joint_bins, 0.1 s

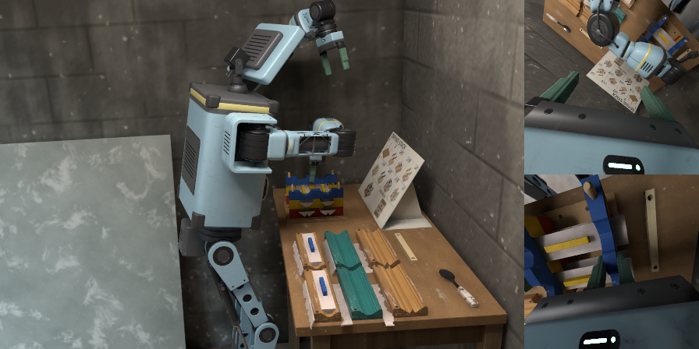R joints 93 -4 -93 84 90 -85 104, 356 113 122, -14 3 -99, 27 96 -1, 20. L joints 142 -1 -74 61 118 -103 83, 383 -82 589, 14 -25 -96, -13 96 -26, 110. Torso joints 501. Base. Camera -462 -1904 877, 27 91 -32, 95 -30 -5

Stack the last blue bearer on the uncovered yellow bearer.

128 128 128 128 128 128 128 73 128 128 128 128 128 128 128 255 128 128 128 128
